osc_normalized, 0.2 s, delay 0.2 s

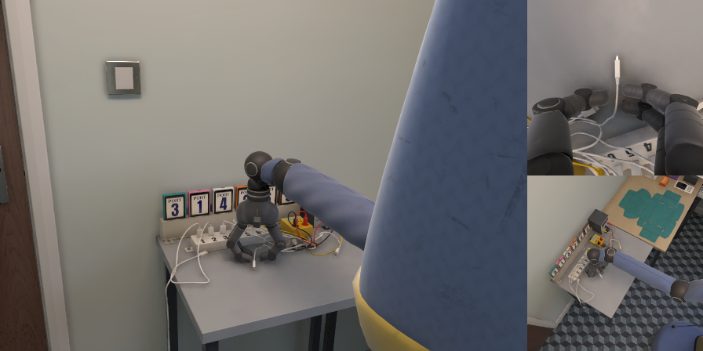R 827 -406 4, 0 1 -100, 74 67 0, 18, tips 0 -21 159, 15 19 160, -15 20 160. Base. Camera 47 349 602, 67 -67 -31, -70 -72 4

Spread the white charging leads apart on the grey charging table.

[0.004, 0.002, -0.003, -0.013, -0.001, 0.015, 0.90, 0.000, 0.016, 0.000, 0.000, -0.016, 0.000, 0.000, -0.015, 0.000, 0.000, 0.000, 0.000]
